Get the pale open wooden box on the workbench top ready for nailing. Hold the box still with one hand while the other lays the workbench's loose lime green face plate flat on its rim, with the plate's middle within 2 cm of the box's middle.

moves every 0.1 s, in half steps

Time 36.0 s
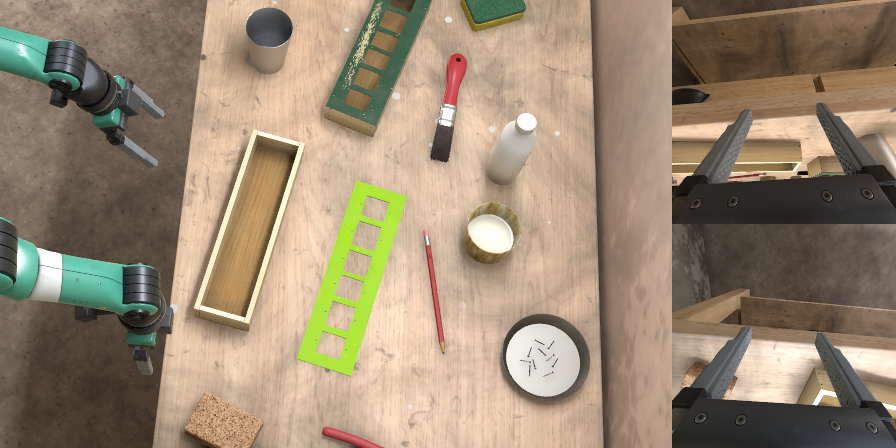C568 R460930366500600500507500600080e417826363 L458930454548588497507500600080e376844460

R500500500500500500460
R500506500503498497500 L506496500
R499512499509494492500 L517488500
R497518497516490482500 L533478502500498497500
R497516497520486472500 L547468502
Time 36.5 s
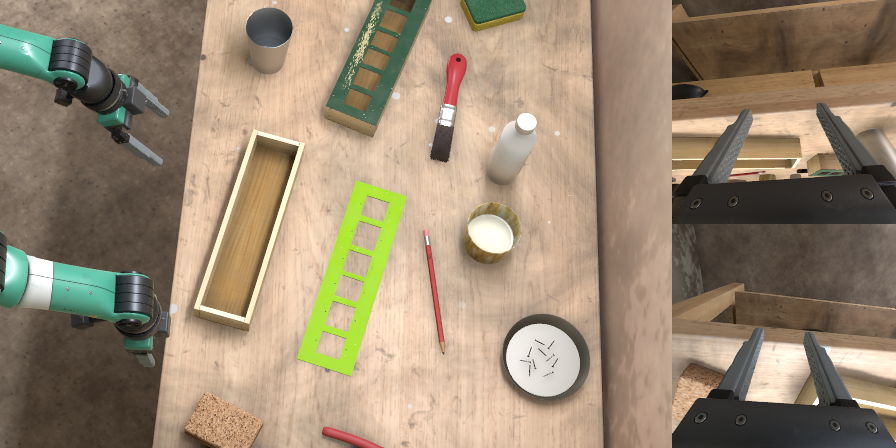C568 R460932366504600504504496600050e413829362 L460928454548588497507500600080e377844460

R493506499520484466500 L557462503500496497500
R492494503519482462500 L559460503500496497500
R487478507514480460500 L561462505500496497500
R487464513510478459500 L561464505500496497500
R486446520506478458500 L562464506500496497500
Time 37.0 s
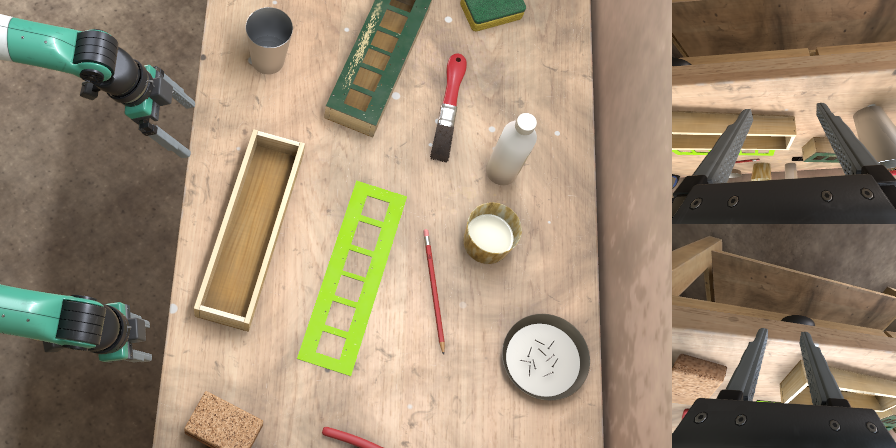C568 R458930367529594518487485598040e389841359 L473920455550587498504500600080e385844459

R486432525502478456500 L565464506500496497500
R483418537499478456500 L564466507500496497500
R483408548497478458500 L564466507500496497500
R487400564496478459500 L564466507500496497500
R491398579495478463500 L564466507500496497500
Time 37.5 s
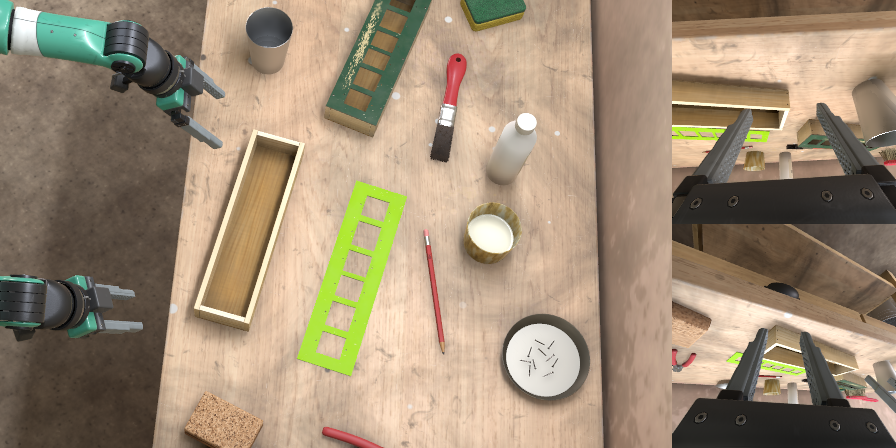C568 R454913376551583523469493595040e366844360 L485913456552586499501500600080e395841459

R500404596495480466500 L565468509500496497500
R505416610496484470500 L565466509500496497500
R509430620500486475500 L565466509500496497500
R512440629503490477500 L564466510500496497500
R509448632509490480500 L564466510500496497500
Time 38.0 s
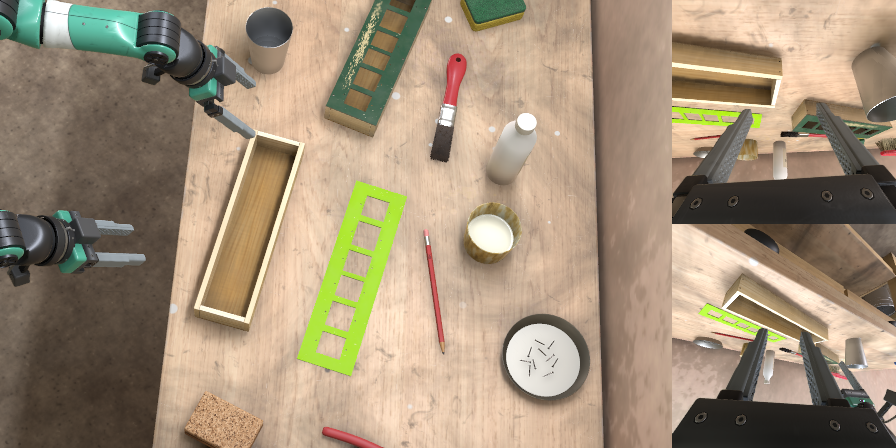C568 R455898398563573526460502591040e360844358 L498907458553585501499500600080e406837459

R506454634510492482500 L564464510500496497500
R501462623511492486500 L557466509
R498470603510494487500 L547472507501496499500
R495480572509494492500 L531482506
R498488541
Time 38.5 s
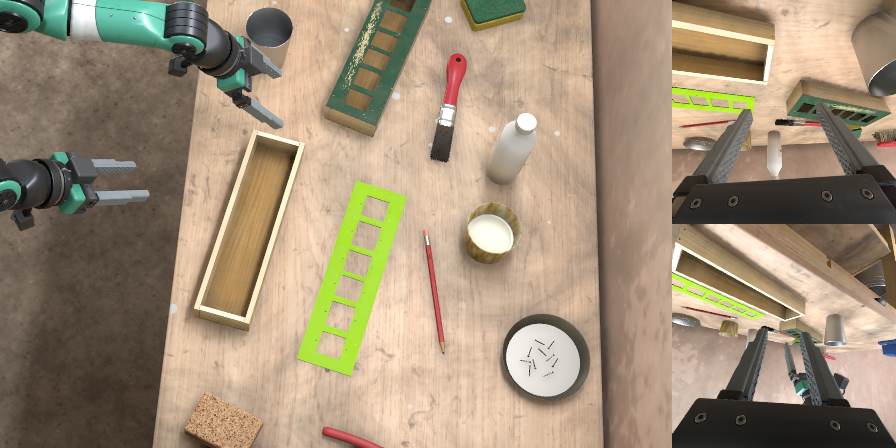C568 R456891419569565533456501590040e366844359 L508901459554584502496500600080e416832459

hold
hold
L500498500
hold
hold
B501500499
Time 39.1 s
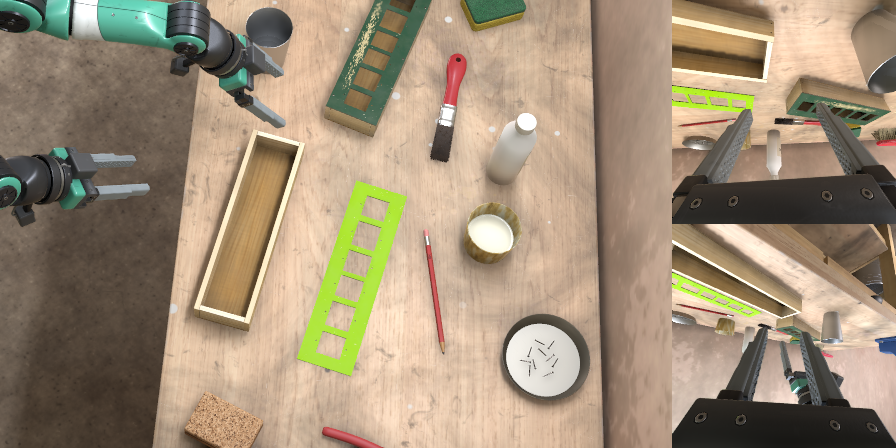C568 R456890420569564535455500589040e367844360 L509901460554584503496500600080e417831459

B506500490
B514499474
B523499456
B530498442
B535498434
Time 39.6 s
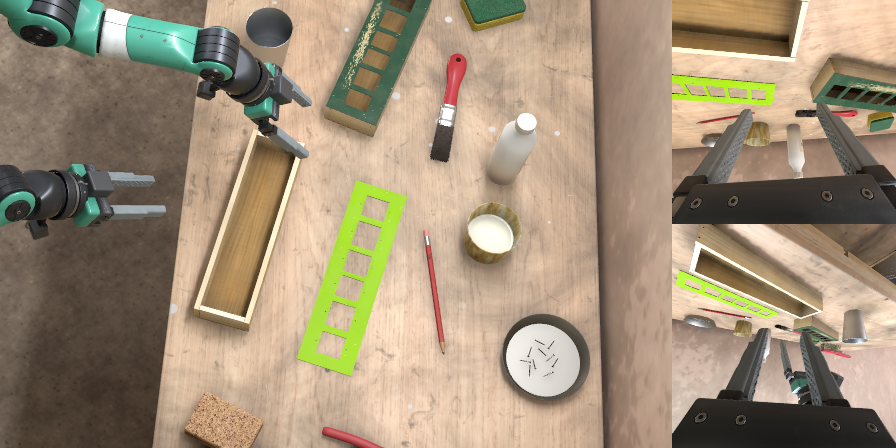C568 R464890409572564527465500594040e369844359 L521901443554584497507499600080e430831452

B537497431
B535497433
B531498441
R497500500 B524499454
B515499471
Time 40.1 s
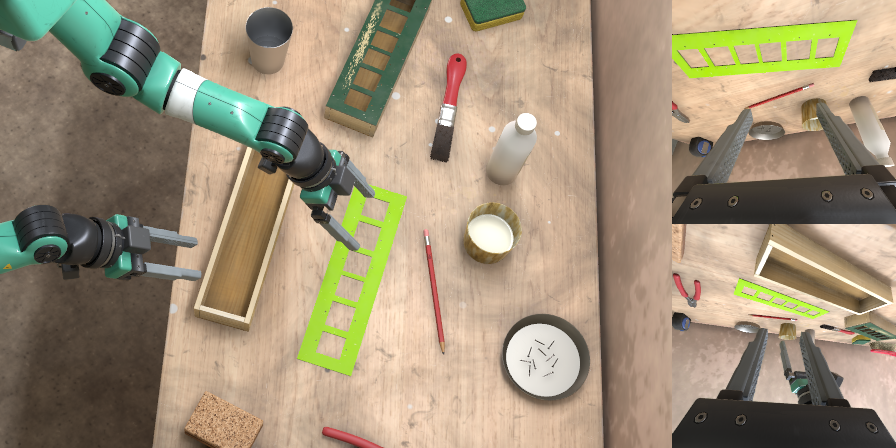C568 R479890385576564510487500599040e375844358 L542901405552584485529499596080e455831435

hold
hold
hold
hold
hold
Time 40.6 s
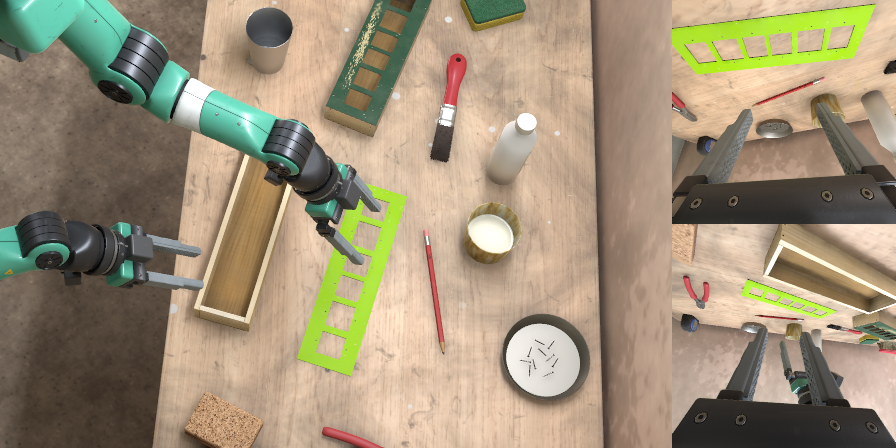C568 R479890383576564509489500599040e375844357 L543901402552584484531500595080e457831433

R500502500 L500502500
R500510500e500510500 L500510500e500510500
R500524500e500524500 L500524500e500524500
R500540500e500540500 L500540500e500540500
R500556500e500550500 L500558500e503548500
R500564500e501554501 L500564500e504552499
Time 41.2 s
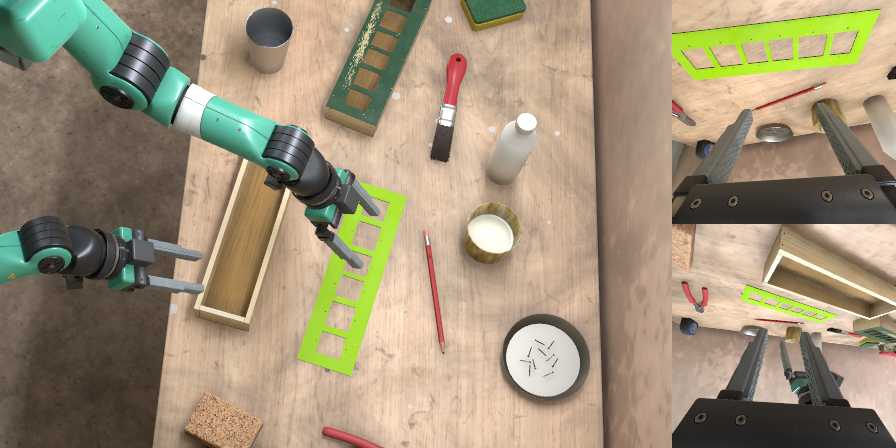C568 R479895383576564509489500599040e375849357 L543905402552584484531500595080e457836433

R500564500e500556500 L500562500e504554499
R500560500e500556500 L500560500e501554499
R500556500e500556500 L500556500e500556500
R500556500e500556500 L500556500e500556500
R500556500e500556500 L500556500e500556500
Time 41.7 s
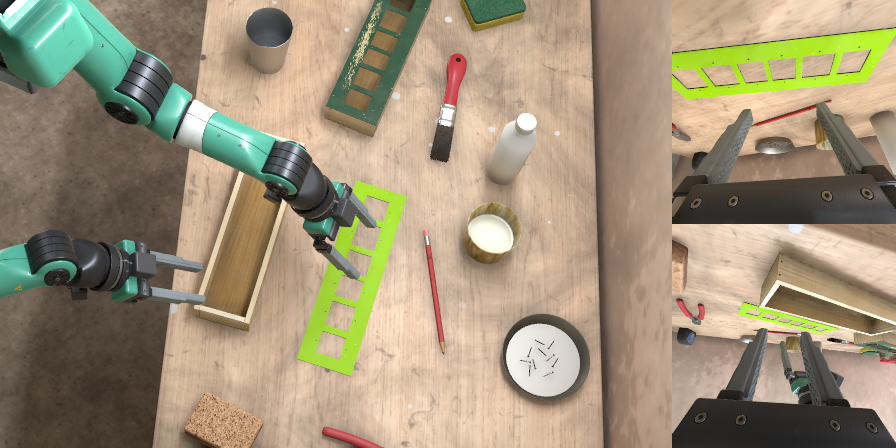C568 R479908383576564509489500599040e375860357 L543918402552584484531500595080e457847433

R500554500e500556500 L500554500e500556500
R500550500e500556500 L500550500e499556501
R500540500e499554499 L500540500e496558501
R500526500e499538499 L500526500e496542501
hold
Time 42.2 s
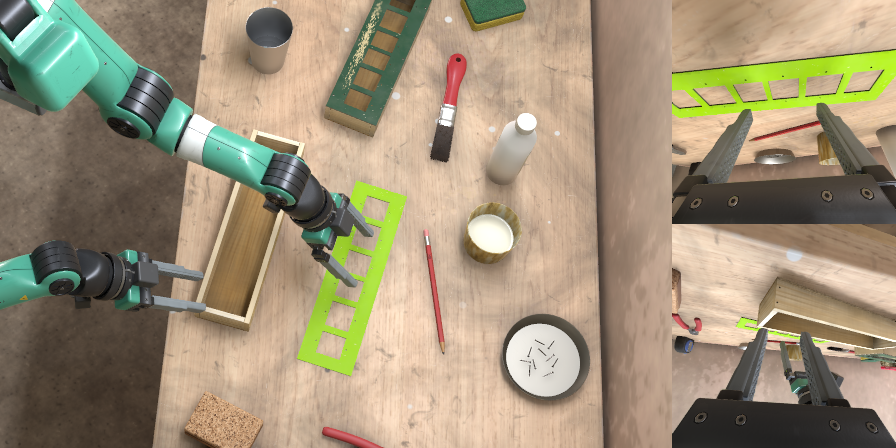C568 R479917383576564509489500599040e375871357 L543927402552584484531500595080e457858433

hold
hold
hold
L503512503
L504524504
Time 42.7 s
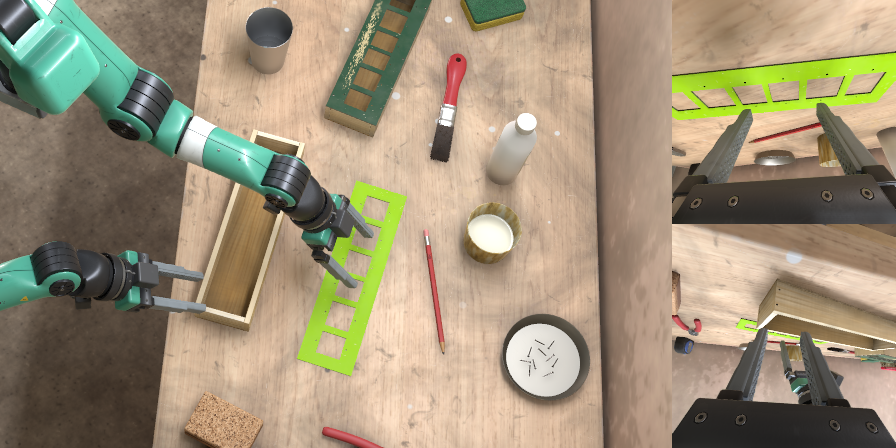C568 R479918383576564509489500599040e375872357 L543929402552584484531500595080e457859433

L506534506
R500500500 L504536504
L503532503500498500500
L501524501
hold
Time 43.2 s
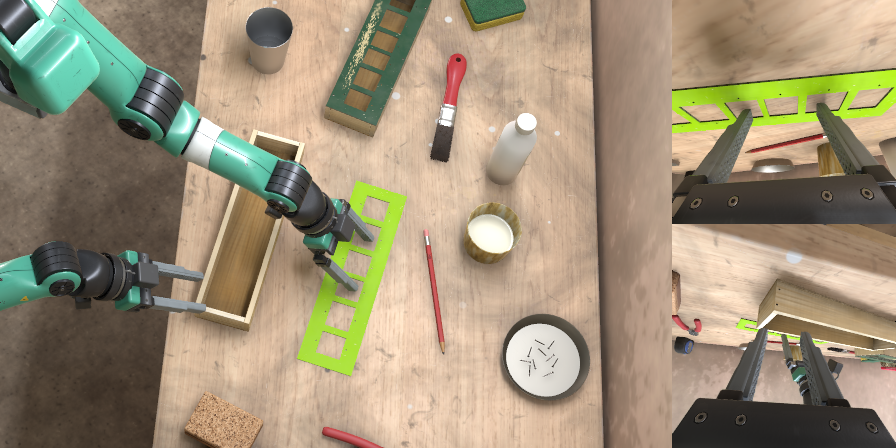C568 R479918383576564509489500599040e375872357 L544935403552584484530500595080e461856432

hold
L500506500500500500500
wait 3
L500506500500500500472
hold
hold
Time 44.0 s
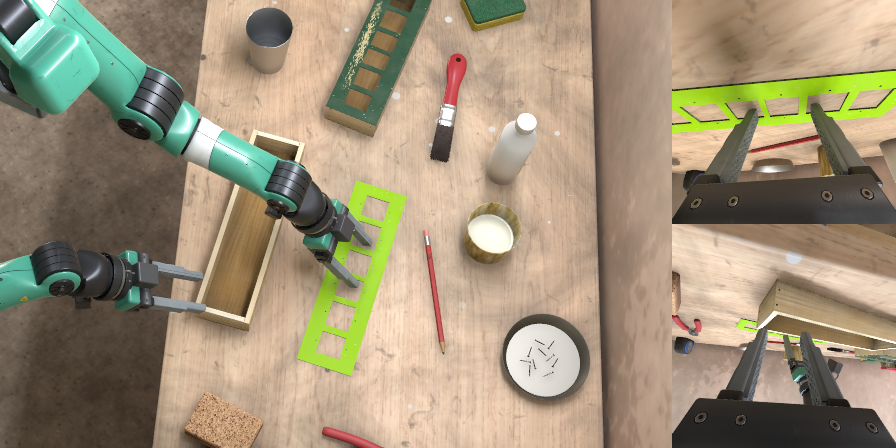C568 R479918383576564509489500599040e375872357 L544935402552584484530500595066e461856432

hold
hold
hold
L499506501500500500495
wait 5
L497504500
R500502500e500492500 L497498500e504490499
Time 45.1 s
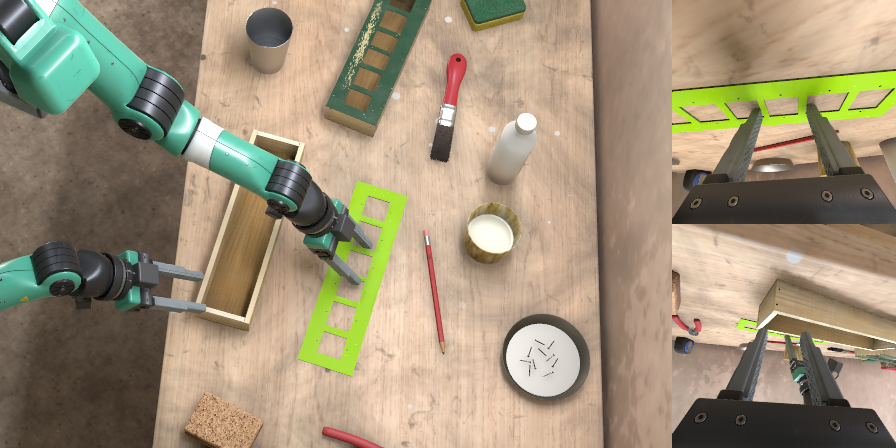C568 R479918383576564509489500599040e375872357 L544935402552584483530500595055e461856432

Re501484501 L497490500e504482499
Re504474501 L497480500e503472500
Re504466501 L500466500e501464499
Re506458503 L500458500e500458500
Re508452503 L500452500e500452500
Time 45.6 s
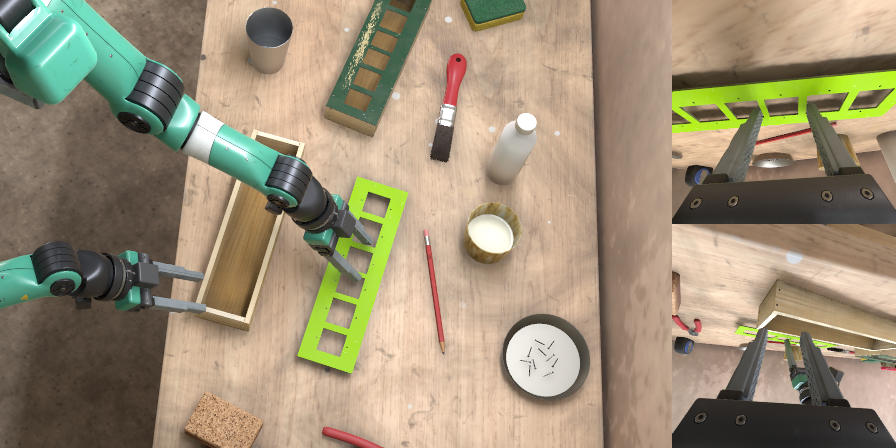C568 R479918383576564509489500599040e376867358 L544930402552584483530500595055e461851432

Re511448503 L500448500e500448500
Re514446506 L500446500e500446500
Re516446504 L500446500e500446500
Re517448506 L500450500e500448500
Re517452506 L500454500e500450500
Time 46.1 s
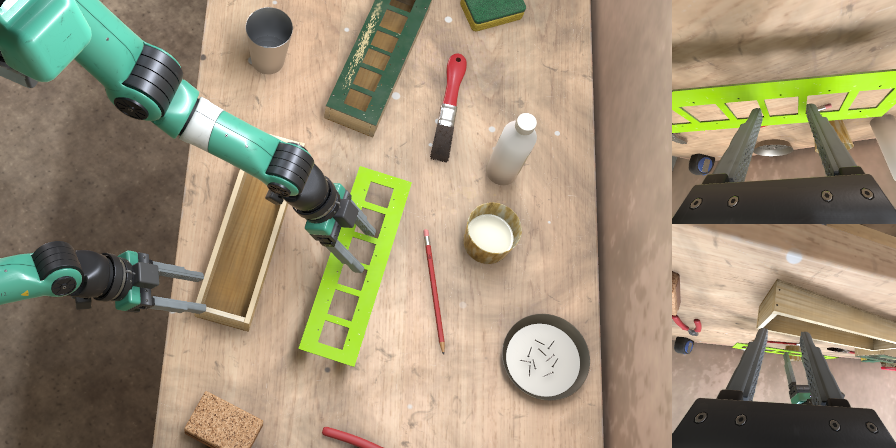C568 R480918383576564509489500599040e379856359 L544919402552584483530500595055e461840432

Re517456506 L500458500e500456500
Re514464506 L500464500e500464500
R500498500 L500474500e500474500
R500498500 L500484500e500484500
hold
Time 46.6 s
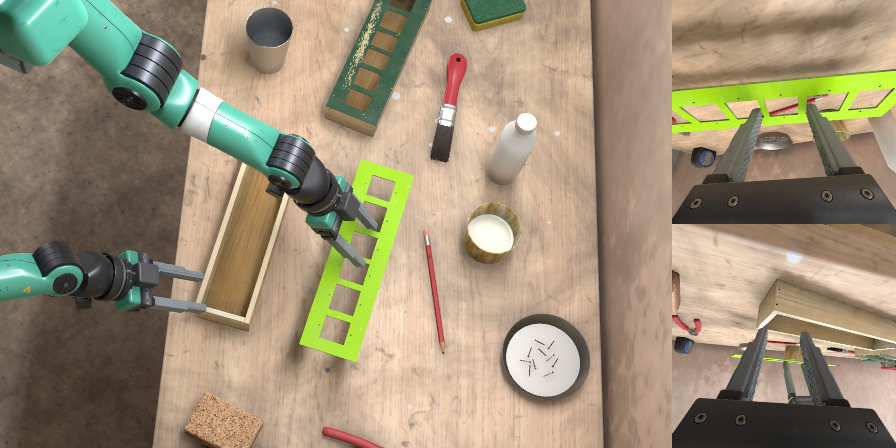C568 R480918383576564509489500599040e381849360 L544913402552584483530500595055e461833432

hold
hold
R500502500 L499500501
R507514501 L487500510
R511528503 L472500520
R511534503 L448500535500498500500
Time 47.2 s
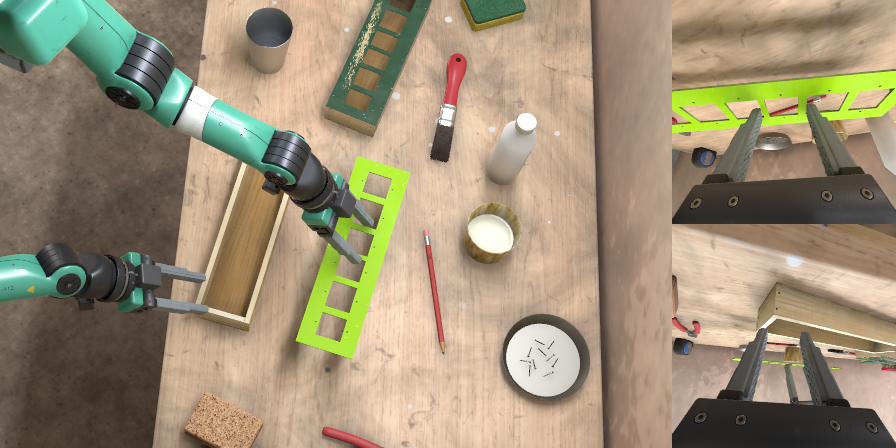C568 R480920383576564509489500599040e383849360 L542913404552584483530500595055e458835433

R508532503 L429500548
L411504558500496500500
L402506563
R497506500 L398514562500496500500
L398522556500496500500
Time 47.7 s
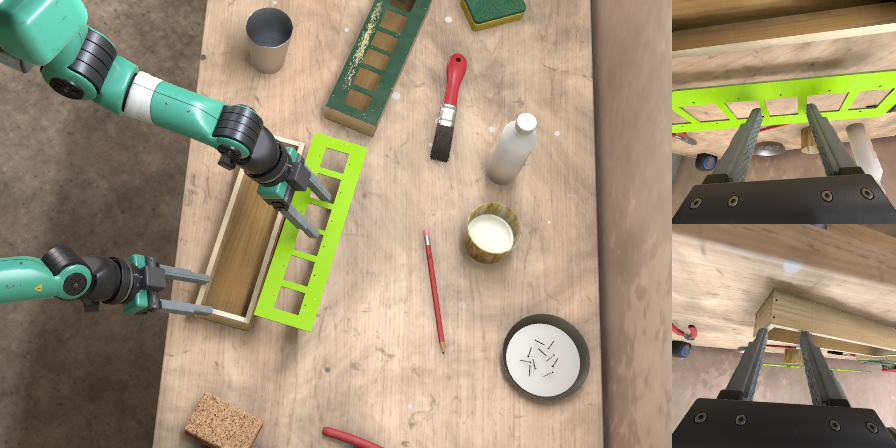C568 R482923384577563509488499599040e387848362 L523914416552584485528500596055e437846442

L404528548
L411532541
L429530531500498500500
L448524521
L469516511
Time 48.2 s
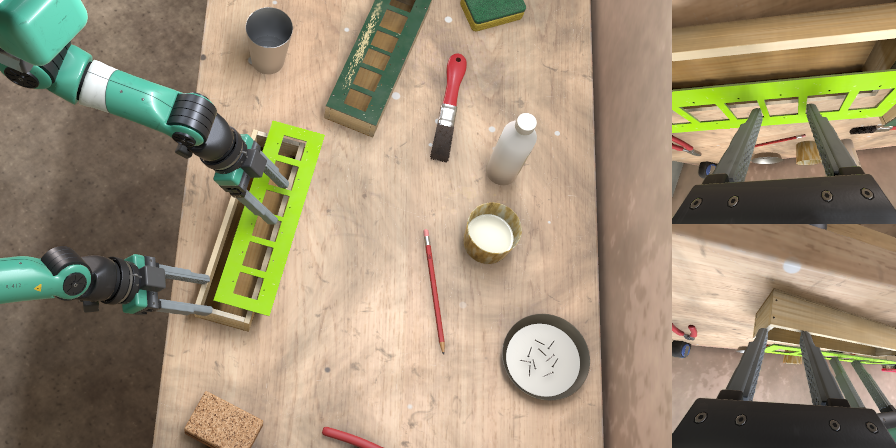C568 R482923384577563509489499599040e387848362 L508920423553584485527500596055e421849447

hold
hold
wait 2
L492504497
L483510494
L479512493
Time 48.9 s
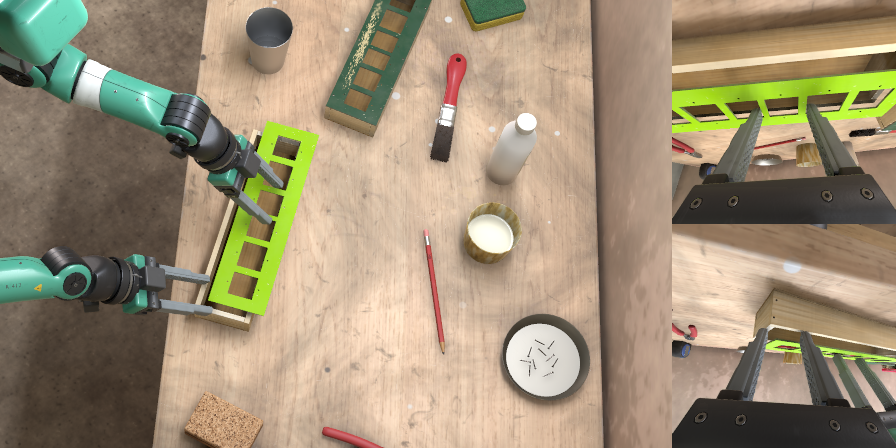C568 R482923384577563509489499599040e387848362 L507921423552584485527500596055e419849448

L479512493
R497504497 L482512493
L486510494
L490508496
hold
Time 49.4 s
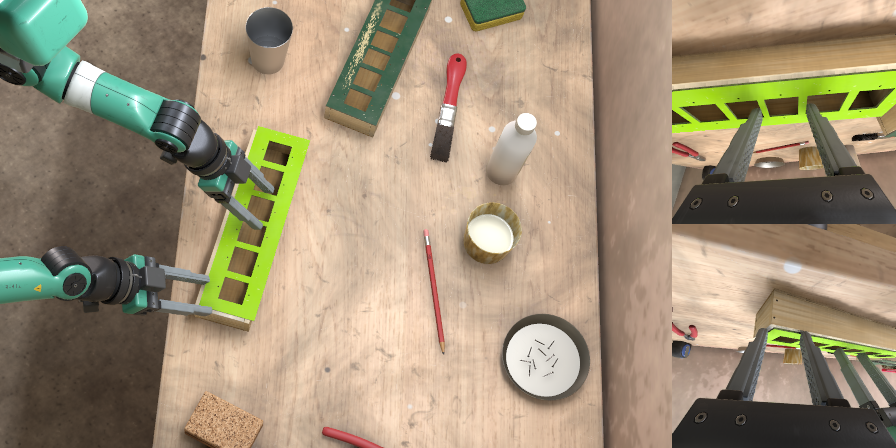C568 R482923384577564509489499599040e387848362 L503923421553584485527500596055e417849449

hold
L497502500500500500500
hold
hold
L497502500500500500514
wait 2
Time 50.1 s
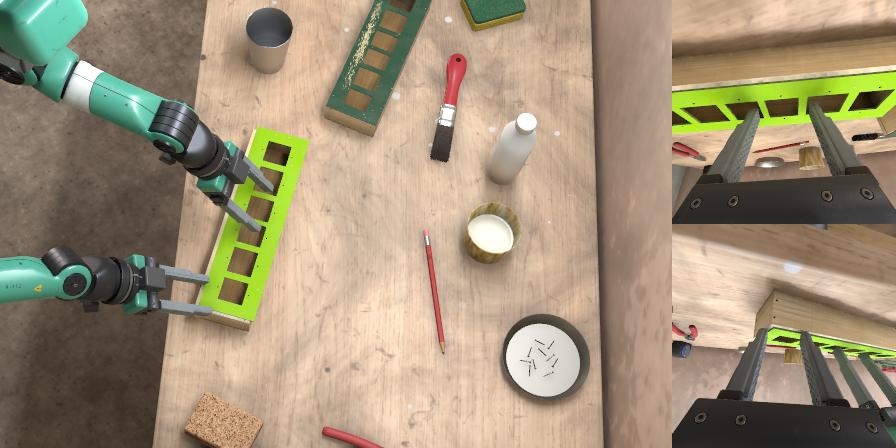C568 R482923384577564509489499599040e387848362 L503924421553584485527500596062e416849449

hold
R496498499 L499492501
R490486499 L496478501
R480470497499500501540 L484460504499500496511
R467454496 L473442507497500492500
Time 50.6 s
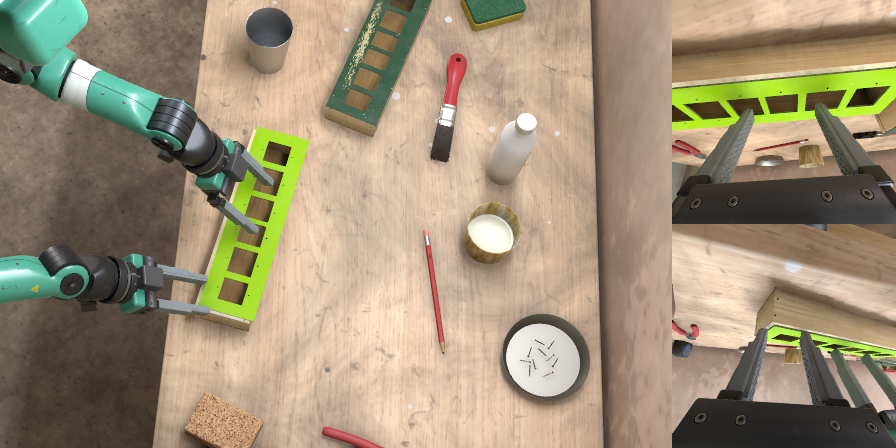C568 R481922383576564509489500599040e385849361 L502922421553584485527500596076e415849449

R459452496 L465440510497500489500
R460458497 L465446510497500489500
R473470498 L475460506
L486476503
R496492499
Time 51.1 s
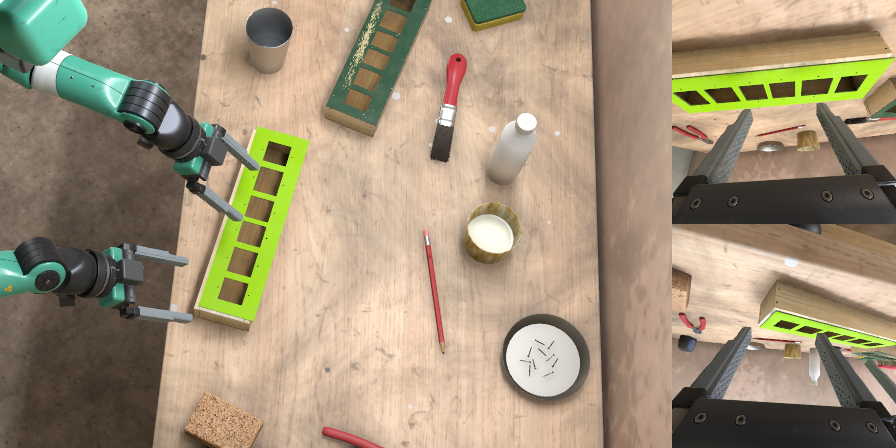C568 R474914383576564509489500599080e375849357 L496912423558580484527500596080e404848453

R499498499 L499498501
hold
hold
hold
hold
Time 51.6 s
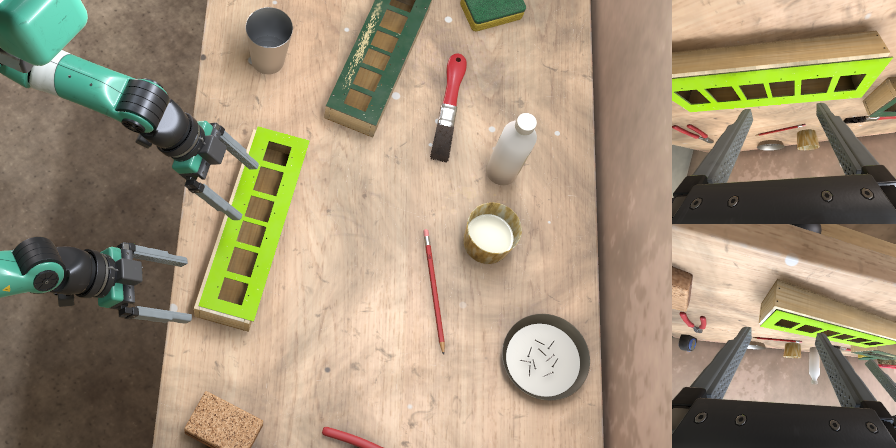C568 R474914383576564509489500599080e374849357 L496911423558580484527500596080e404848453

hold
hold
hold
hold
hold
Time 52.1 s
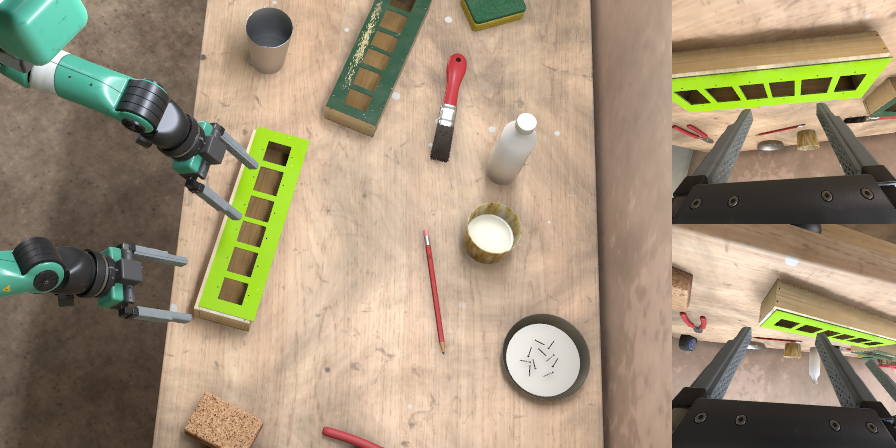C568 R474914383576564509489500599080e374849357 L496911423558580484527500596080e404848453

done
